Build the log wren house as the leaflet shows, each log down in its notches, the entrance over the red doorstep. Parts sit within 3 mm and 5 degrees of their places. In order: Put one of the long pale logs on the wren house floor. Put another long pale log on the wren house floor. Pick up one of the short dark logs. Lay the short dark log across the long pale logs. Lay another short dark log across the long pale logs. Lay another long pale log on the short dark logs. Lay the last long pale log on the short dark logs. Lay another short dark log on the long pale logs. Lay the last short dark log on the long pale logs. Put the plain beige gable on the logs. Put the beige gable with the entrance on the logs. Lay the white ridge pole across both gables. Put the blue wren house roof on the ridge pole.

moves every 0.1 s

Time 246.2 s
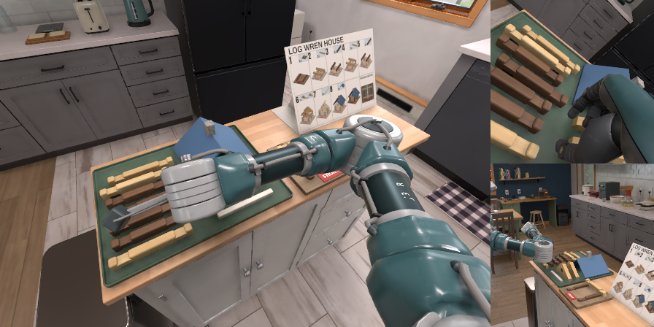C546 R465602323495599510452489587018t515524624i515570625m507544574r490541566l479539559e557566332 E482546

R460510464501500500500e442510505
R463514466e447511500
R472519474e460513496
R481522482500500501500e476514495
R490518490
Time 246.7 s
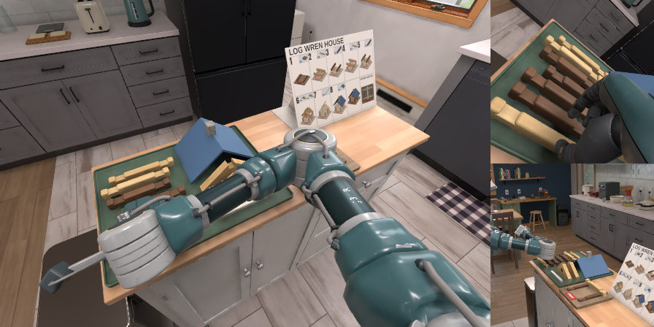C546 R451610310494599511452488587018t515524624i515570625m507544574r490541566l479539559e533573332 E482546

R496512495
R499506498
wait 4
R499500499
hold
hold
hold
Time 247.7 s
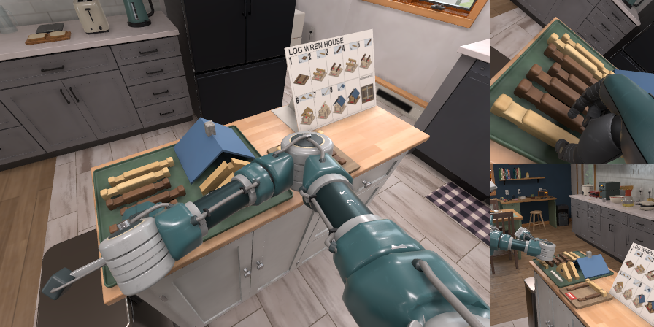C546 R450614309494599511452488587018t515524624i515570625m507544574r490541566l479539559e532575331 E482546

R499504498
R498509498
R498514499500500499500
R498516500
R499514499
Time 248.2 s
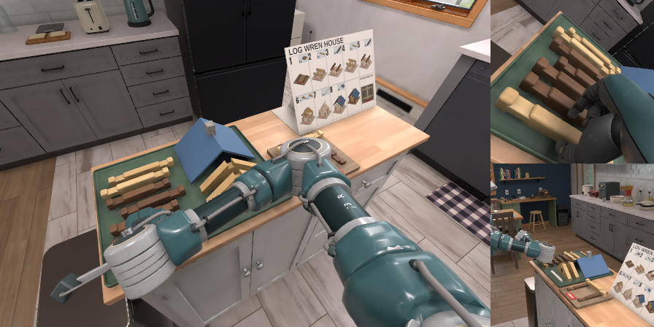C546 R449620309495599510452488587018t515524624i515570625m507544574r490541566l479539559e532578330 E482546

R499510499t500502500i500498500
R499507500t500503500i500497500
R499505500t500507499i500493499m500500497r500500498l500500499
R499503500t500503500i500496500m499500500r500499500l500500501
R499502499t500503500i500496500
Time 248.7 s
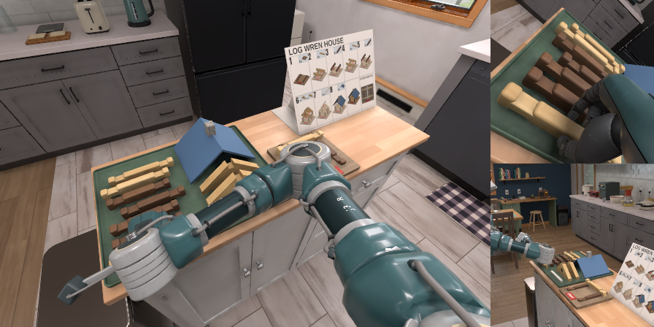C546 R449623310495599511452488587010t515529624i515565625m506543573r490540565l479539559e533580330 E482546

Ri500499501m500500502r500500501
Rt500502501i500501500
Rt500503501
Rt500504500
hold
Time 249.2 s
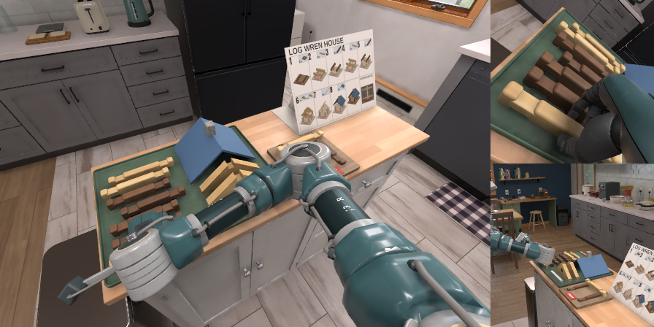C546 R449623310495599510452488587009t515531625i515567626m507544575r490540566l479539560e533580330 E482546

Rt500505498i500494499m500500499r500500499l500500499
Rt500510497i501488497m500500497r500500497l500500497
Rt501513496i502484496
R500499499t501514496m500500497r500500497l501500497
R500494499m500500497r500500497l501501498
R500487499m500500497r500500497l501501498e499491503
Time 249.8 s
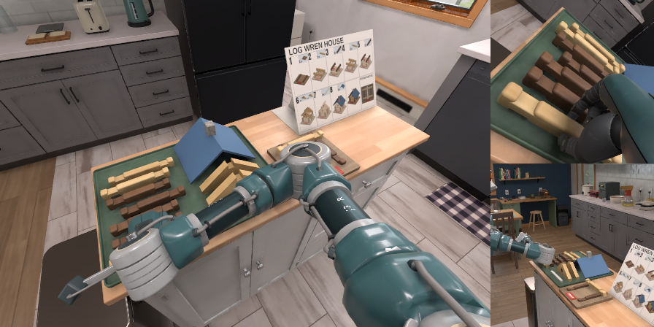C546 R449622310495599510452488587007t515532624i515564625m507544571r490540562l479540556e533580330 E482546

R502476500m500500497r500500497l500500498e500484505
R507466503m500500497r500500497l500500498
R518462509
R529465515m500500497r500501497l500501498
R538473520
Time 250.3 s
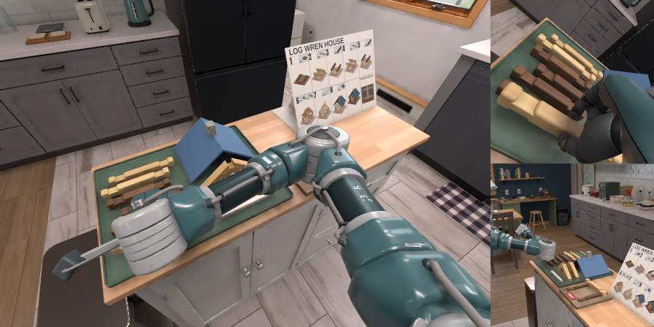C546 R457606314494599510452488587007t515532624i515564625m507544567r490540559l479540553e540571333 E482546

R543482523m500500497l500501498e559484498
R545489524e565486492
R545494525m500501498r499501499e567490485
R545498525e568492478
R545500524
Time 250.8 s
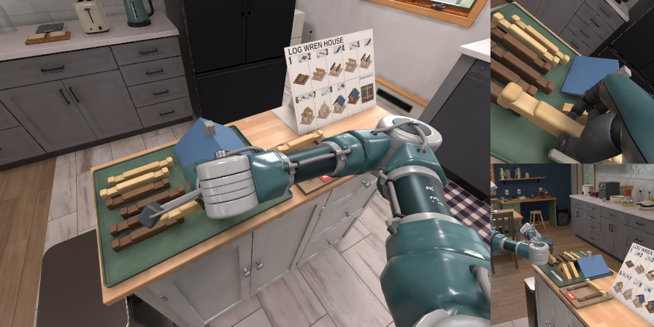C546 R481600328494599510452489587007t515532624i515564625m507545563r490542556l478541552e574564327 E482546

R545502524501500500500t502514496r500502499
R545504525
R546504525
R546503525
R545504525
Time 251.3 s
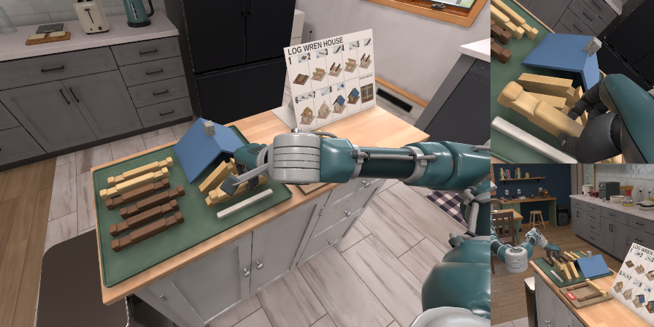C546 R505602342494599511452488587007t515532624i515564625m507545563r490543556l478541551e603560308 E482546

R545504525
R545504525
R545504525
R545504526
R546504526
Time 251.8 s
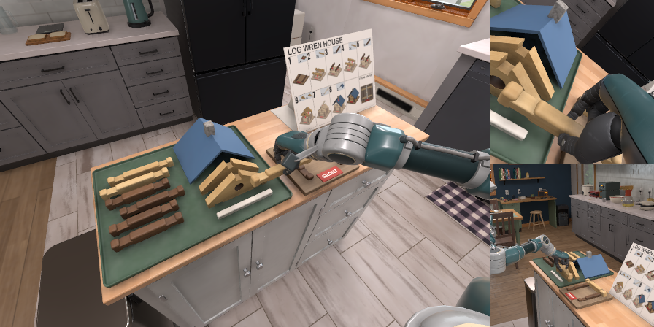C546 R528605355494599510452488587007t515532624i515564625m507545563r490543556l478541551e616555289 E482546

R546504525
R545504525
R544505524
R542507523
R534511519
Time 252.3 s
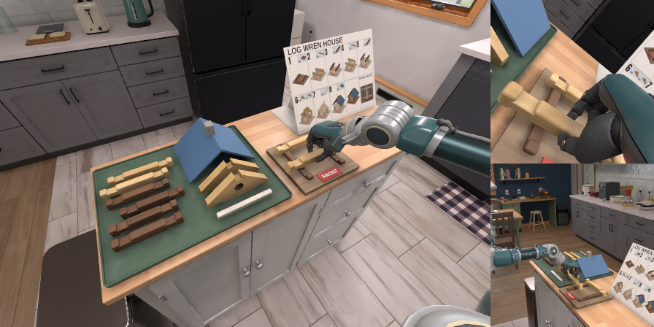C546 R554608371494599510452488587007t515532624i515564625m507545563r490543556l478541551e620552281 E482546

R525514514
R514513507501501500500
R506510502
hold
hold
